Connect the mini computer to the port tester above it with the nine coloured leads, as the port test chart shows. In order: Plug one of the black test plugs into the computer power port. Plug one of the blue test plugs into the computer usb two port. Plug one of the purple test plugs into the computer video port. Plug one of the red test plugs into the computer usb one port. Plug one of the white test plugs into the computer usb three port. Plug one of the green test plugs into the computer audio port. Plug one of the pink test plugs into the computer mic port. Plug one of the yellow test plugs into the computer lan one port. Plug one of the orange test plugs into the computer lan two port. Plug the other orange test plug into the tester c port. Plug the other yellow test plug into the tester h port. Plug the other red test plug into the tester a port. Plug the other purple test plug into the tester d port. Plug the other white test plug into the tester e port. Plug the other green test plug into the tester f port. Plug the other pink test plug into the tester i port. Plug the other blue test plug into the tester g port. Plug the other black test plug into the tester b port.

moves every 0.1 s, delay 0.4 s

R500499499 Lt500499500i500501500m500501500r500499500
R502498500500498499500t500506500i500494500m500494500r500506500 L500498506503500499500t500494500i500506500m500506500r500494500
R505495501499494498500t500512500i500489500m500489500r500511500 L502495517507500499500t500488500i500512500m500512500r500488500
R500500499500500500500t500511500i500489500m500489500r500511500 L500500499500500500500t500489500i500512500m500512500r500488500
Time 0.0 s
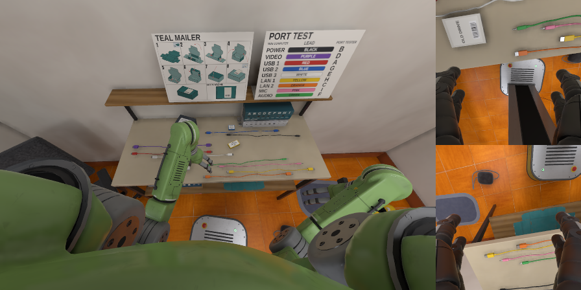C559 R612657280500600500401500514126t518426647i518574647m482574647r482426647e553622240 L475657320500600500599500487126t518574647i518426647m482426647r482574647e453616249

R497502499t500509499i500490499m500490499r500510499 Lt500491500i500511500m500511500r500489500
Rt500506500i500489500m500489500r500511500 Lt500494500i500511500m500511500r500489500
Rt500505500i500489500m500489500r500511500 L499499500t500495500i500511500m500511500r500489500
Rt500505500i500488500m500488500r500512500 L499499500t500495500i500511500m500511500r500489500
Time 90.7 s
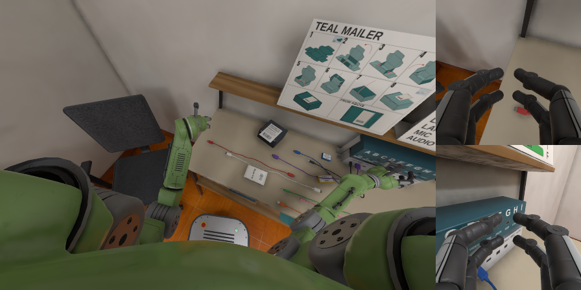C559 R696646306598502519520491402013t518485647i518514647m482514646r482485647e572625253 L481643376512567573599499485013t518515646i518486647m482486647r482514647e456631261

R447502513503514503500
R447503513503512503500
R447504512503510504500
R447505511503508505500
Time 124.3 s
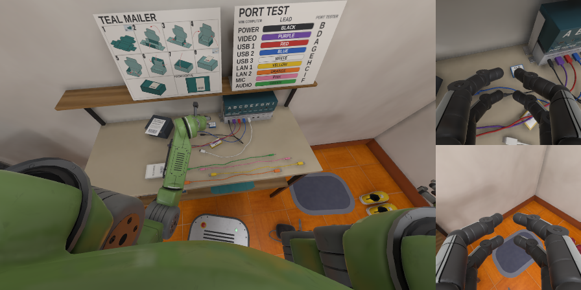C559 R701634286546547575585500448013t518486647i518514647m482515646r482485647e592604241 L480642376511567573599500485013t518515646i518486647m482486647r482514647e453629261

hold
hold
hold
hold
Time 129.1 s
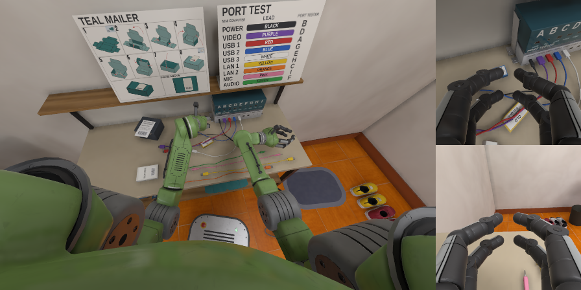C559 R587647353595523523522504403013t518485647i518514647m482515646r482485647e546616266 L481642376512567573599499485013t518515646i518486647m482486647r482514647e457629261

R478506496
R490504497499500502500
R498500499
hold
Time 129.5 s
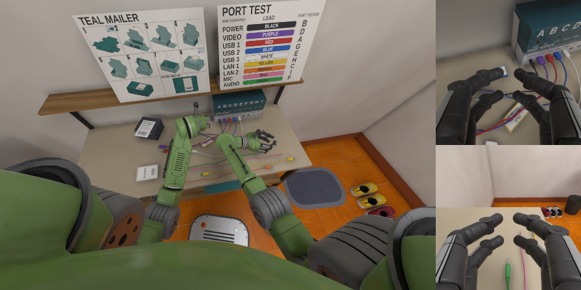C559 R567653350592532521522500403013t518485647i518514647m482515646r482485647e540615268 L482642376512567573599499485013t518515646i518486647m482486647r482514647e457629261

hold
hold
hold
R501500499
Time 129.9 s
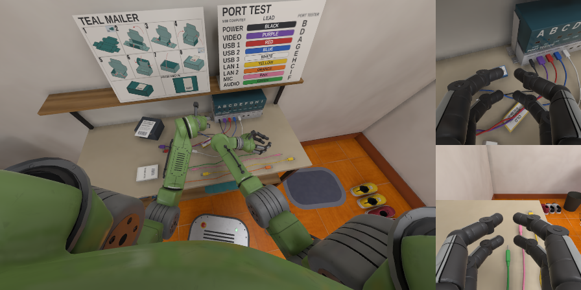C559 R563655349592534521522500403013t518485647i518514647m482515646r482485647e538614269 L482642376512567573599499485013t518515646i518486647m482486647r482514647e457629261

R502500498
R502500498
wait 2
R498511500
R496524500
R494532500501500500500
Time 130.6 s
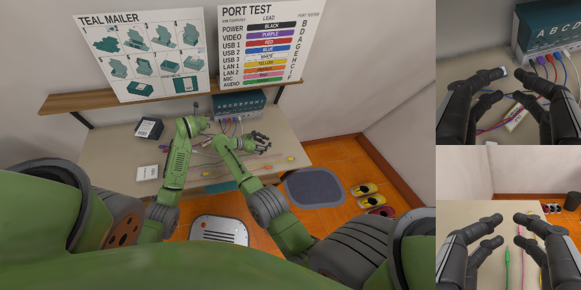C559 R563655349592534521522500403013t518485647i518514647m482515646r482485647e538614268 L482642376512567573599499485013t518515646i518486647m482486647r482514647e457629261

R494534500
R496530500
R498522499e496503508
R500514498
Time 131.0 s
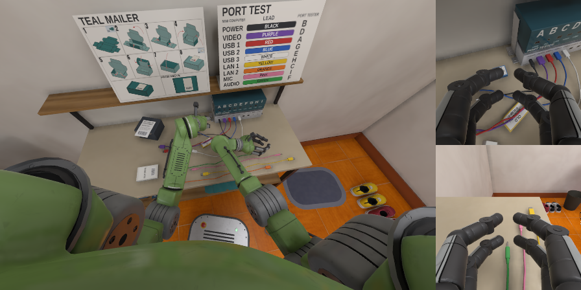C559 R562660349592534520522500402013t518485647i518514647m482515646r482485647e537616270 L482642376512567573599499485013t518515646i518486647m482486647r482514647e457629261

R501508499
R503504500
R504501500
R503500500
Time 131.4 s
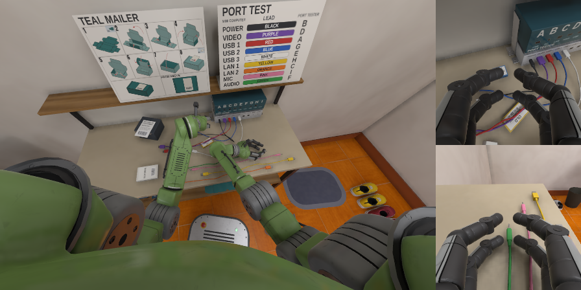C559 R560673349592533520522500402013t518485647i518514647m482515646r482485647e534620274 L482642376512567573599499485013t518515646i518486647m482486647r482514647e457629261

hold
R501500499m500499500
hold
Rt500503500i500497500m500498500r500503500
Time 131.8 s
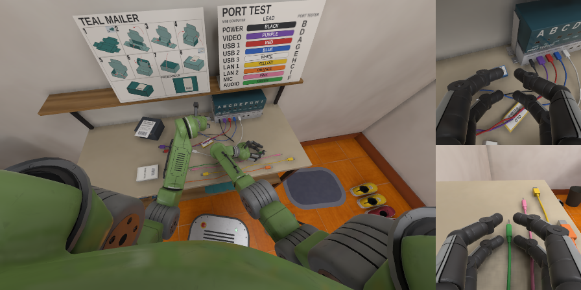C559 R561676350592534521522501402013t518485647i518514647m482515646r482485647e535620275 L482642376512567573599499485013t518515646i518486647m482486647r482514647e457629261

Rt500506500i500495500m500496500r500505500
Ri500495500m500495500r500506500
Rt500506500i500495500m500495500r500506500
Rt500505500i500495500m500495500r500506500
Rt500505500i500495500m500495500r500507499
Rt500502499i500497499m500497499r500505498
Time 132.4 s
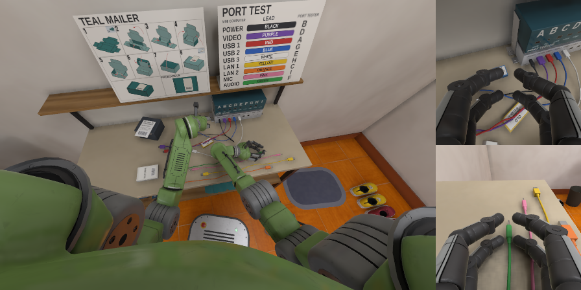C559 R562676350592534521522501402008t518488647i518512647m482514646r482487647e535620275 L482642376512567573599499485013t518515646i518486647m482486647r482514647e457629261

Rt500505497i500493496m500492496r500509495
Rt500503498i500495497m500495497r500507497
Rt500508497i500488495m500488495r500513495
Rt500509496i500487494m500486494r500515494
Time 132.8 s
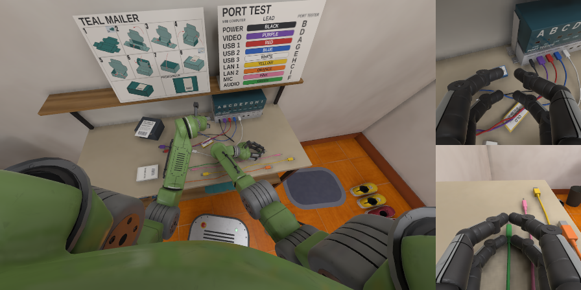C559 R562676350592534521522501402000t518494647i518508647m482510647r482490648e535620275 L482642376512567573599499485013t518515646i518486647m482486647r482514647e457629261

Rt500510496i500486494m500485494r500516493
Rt500510495i500485493m500484493r500517492
Rt500511495i500484493m500483493r500517492
hold
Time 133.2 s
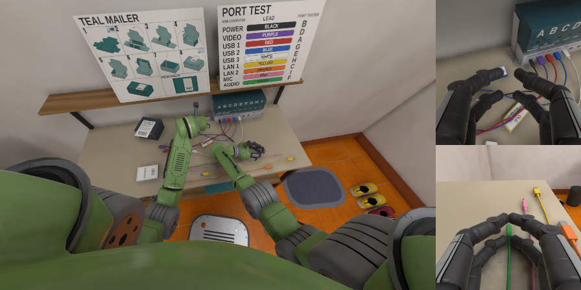C559 R562676350592534521522501402000t518495647i518507646m482509647r482492647e535620275 L482642376512567573599499485013t518515646i518486647m482486647r482514647e457629261

hold
R501488500i500484492
R502474502500499499500m500484492
R506463508502496498500
R510458516504494496500
R514460525505491495500
R517463531505488494500
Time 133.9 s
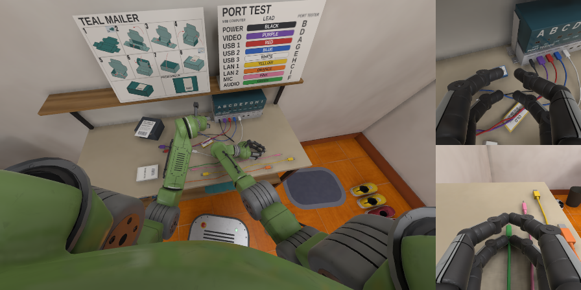C559 R562672350592534521522500403000t518496647i518506647m482508647r482492647e535620274 L482642376512567573599499485013t518515646i518486647m482486647r482514647e457629261

R517465533506487493500
R517466534507486493500
R515466535506484493500
R513469534506483493500
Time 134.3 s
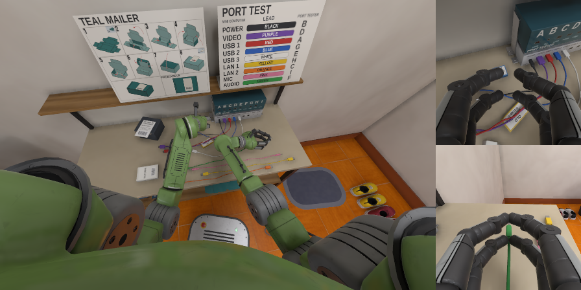C559 R566655359590528533534504406000t518496647i518506647m482508647r482492647e539617271 L482642376512567573599499485013t518515646i518486647m482486647r482514647e457629261

R511472533506482494500
R509475531505481495500
R507479529503481496500
R505483526502481496500
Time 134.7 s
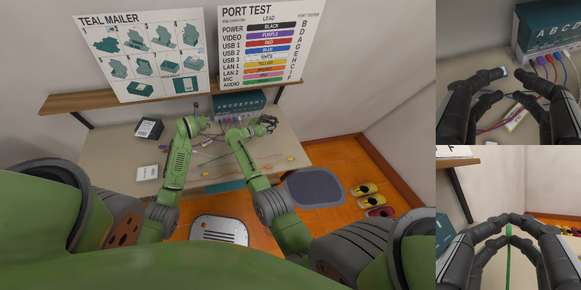C559 R573640375583515554553507416000t518496647i518506647m482508647r482492647e543617269 L482642376512567573599499485013t518515646i518486647m482486647r482514647e457629261

R503488523502481496500e510497496 Le500501501
R501493520501481497500
R499500516499481498500
R498503513498480498500
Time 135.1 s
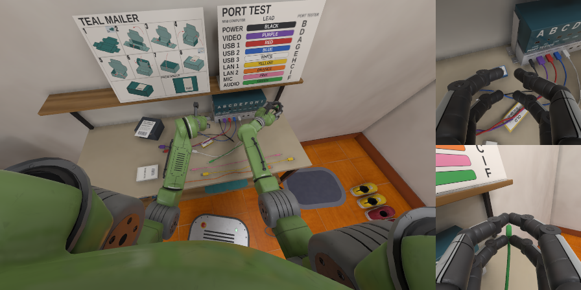C559 R577630390566507574574507433000t518496647i518506647m482508647r482492647e547617268 L481642376512567573599499485013t518515646i518486647m482486647r482514647e457629261

R497509510497480498500
R497514506495481499500
R497520502494482500500
R497524498493482500500
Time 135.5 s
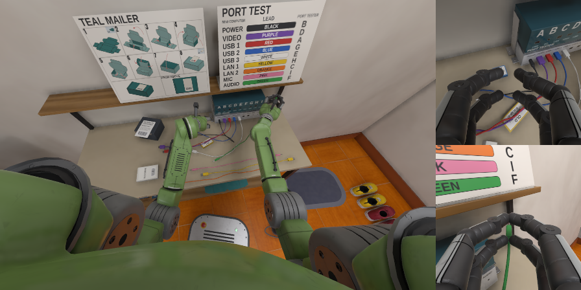C559 R576628399544504590590503456000t518496647i518506647m482508647r482492647e551617266 L481643376512567573599499485013t518515646i518486647m482486647r482514647e457630261

R496529493492483500500
R497533489491483500500e509485504 Le500501501
R498538486489484500500e510494503
R498542484489485500500e509503503
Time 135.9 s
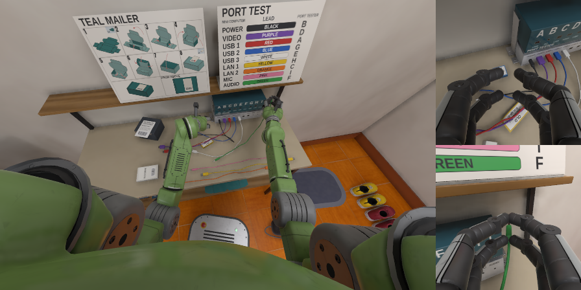C559 R574635402518511598598499482000t518496647i518506647m482508647r482492647e555613265 L481642376512567573599499485013t518515646i518486647m482486647r482514647e457630261

R499542488490488500500e508511506 Le500501501
R499540494492491500500e507517509 Le500499501
R498530501496495500500
R498522505498498500500
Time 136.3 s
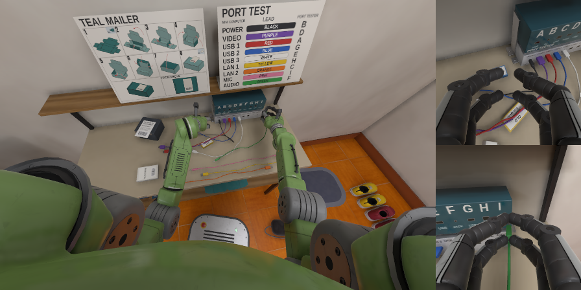C559 R572650397494525597600498507000t518496647i518506647m482508647r482492647e558608266 L481643376512567573599499485013t518515646i518486647m482486647r482514647e457630261

R498510504
R499503500
hold
hold
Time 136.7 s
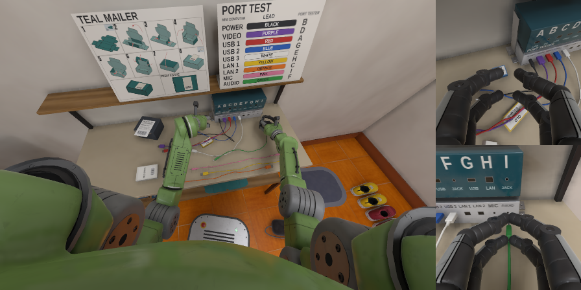C559 R571665396483533593598499518000t518496647i518506647m482508647r482492647e561612269 L481641376512567573599499485013t518515646i518486647m482486647r482514647e456629261

hold
hold
hold
R498501508503500501500
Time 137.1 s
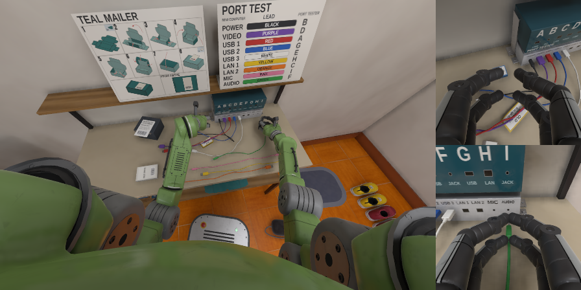C559 R571667397483534593598500518000t518496647i518506647m482508647r482492647e562614271 L481641376512567573599499485013t518515646i518486647m482486647r482514647e457629261

R496502516505500501500 Le500494498
R496501516505500500500
R497500513
R497499509
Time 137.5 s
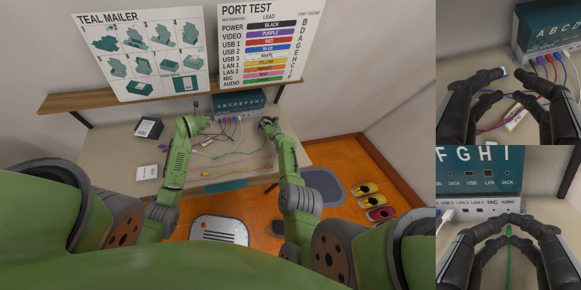C559 R571667397483533593598500518000t518496647i518506647m482508647r482492647e562613271 L481641376512567573599499485013t518515646i518486647m482486647r482514647e457629261

R498498506
R499498504
R499499504
R498499505
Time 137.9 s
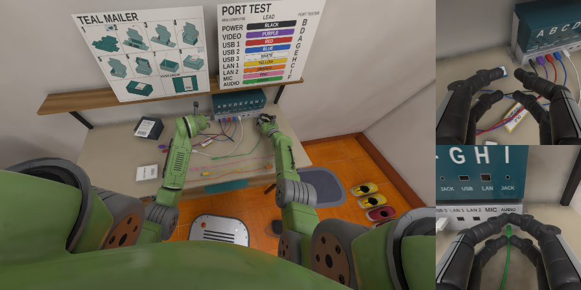C559 R570668404483528594598499518000t518496647i518506647m482508647r482492647e562618276 L481641376512567573599499485013t518515646i518486647m482486647r482514647e456627260

R498498507
R498498509
R498498510
R497497512m500484493r500517492
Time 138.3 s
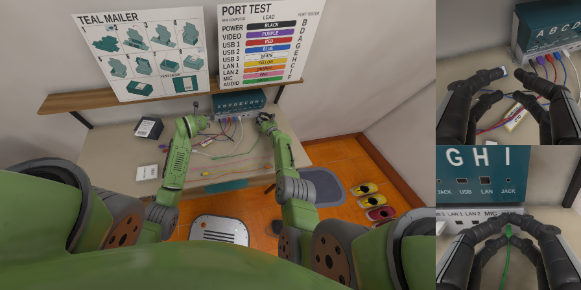C559 R569668406483528594598499518000t518496647i518506647m482508647r482492647e562618279 L481641376512567573599499485013t518515646i518486647m482486647r482514647e456627260

R497496514
hold
hold
R498498506
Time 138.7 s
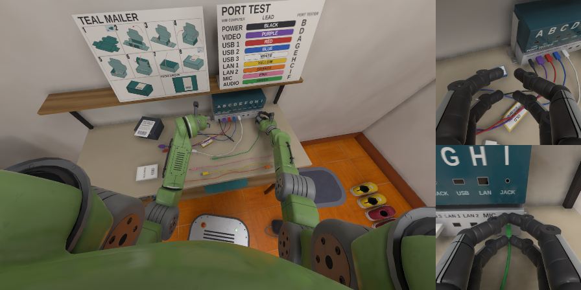C558 R569668409483529594598499518000t518496647i518506647m482508646r482493646e563618282 L481641376512567574599499485013t518515646i518486647m482486647r482514647e456628261

R499499504
R499499503502500501500
hold
R498499504
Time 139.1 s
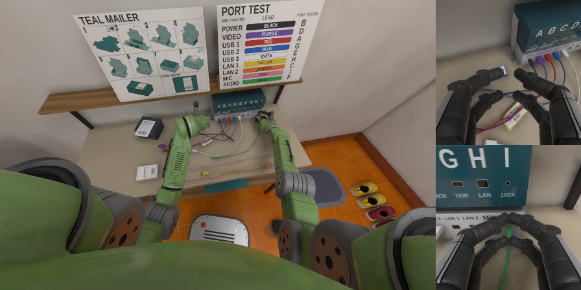C558 R568668410483529594598499518000t518496647i518506647m482508646r482493646e563617285 L481641377512567574599499485013t518515646i518486647m482486647r482514647e456628262

hold
R500500500500500500500
hold
hold
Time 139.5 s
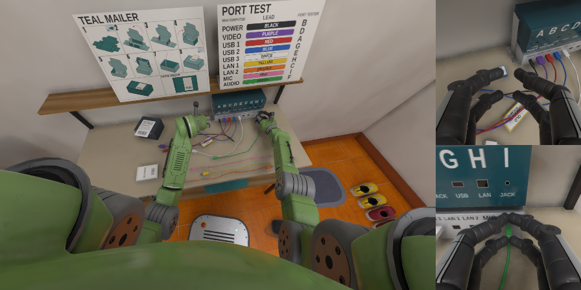C558 R569668410483528594598500518000t518496647i518506647m482508646r482493646e563618283 L481641376512567573599499485013t518515646i518486647m482486647r482514647e456628261

hold
R500499499500500500500
hold
hold
hold
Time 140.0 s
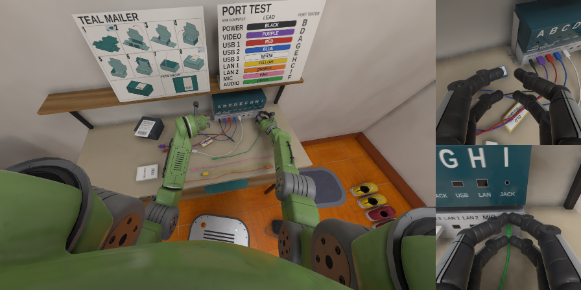C559 R569668409482529594598500518000t518496647i518506647m482508646r482493646e563617282 L481641376512567573599499485013t518515646i518486647m482486647r482514647e456627261

hold
Rt500508495i500487493m500487494r500514493
Rt500500498i500496497m500495497r500505497
Rt500492500i500505500m500504500r500495500
Rt500491500i500508500m500507500r500493500
Rm500507500r500493500
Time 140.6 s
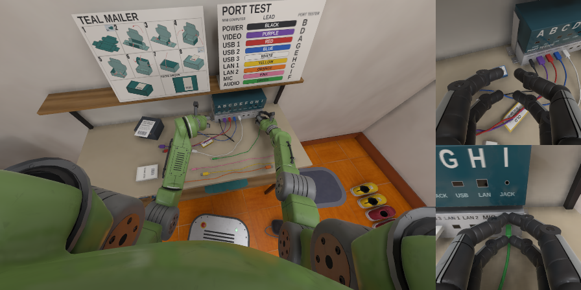C559 R569668409482529594598500518000t518496647i518506647m482508646r482493647e563617282 L481641376512567573599499485013t518515646i518486647m482486647r482514647e456627260

Rm500504500
Rr500498500
hold
hold
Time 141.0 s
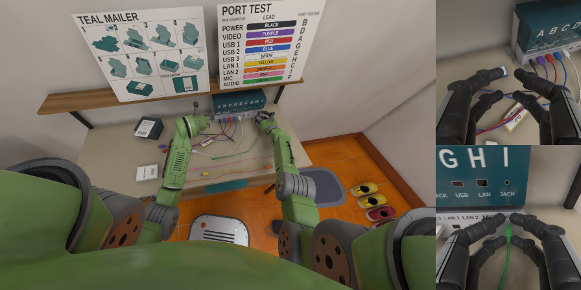C559 R569668409482529594598500518008t518488646i518511646m482512646r482488646e563617281 L481641376512567573599499485013t518515646i518486647m482486647r482514647e456627260

hold
R500496498501500500500
R500492496
R501485488501500500500e497501484
R503477479
R504474477501501499500
